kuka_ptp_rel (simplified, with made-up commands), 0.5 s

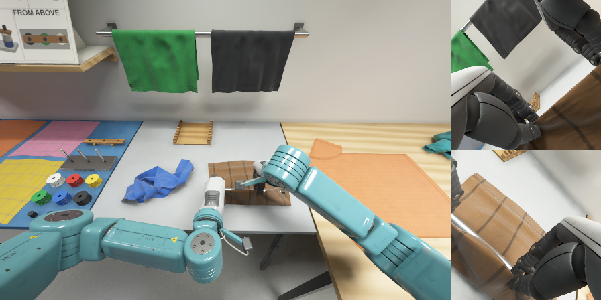R joints 47 23 -49 120 19 -105 56, 473 -100 829, -10 0 -99, 99 -1 -10, 0, tips 15 39 125, 22 50 126, 4 49 125. L joints 58 20 -94 121 -28 -100 89, 469 21 832, 58 -1 -81, -81 1 -58, 0, tips 14 -41 124, 21 -54 126, 4 -53 124. Torso joints 233. Base. Head 0 45. Camera 180 0 1290, 71 0 -71, 0 -100 0

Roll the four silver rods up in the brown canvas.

R: PTP_REL {A1 -0.17, A2 0.59, A3 -0.44, A4 2.08, A5 -1.33, A6 0.07, A7 0.23}
L: PTP_REL {A1 0.09, A2 -0.53, A3 -0.20, A4 0.28, A5 -1.06, A6 -1.39, A7 -0.74}
L: GRIP(0.1)
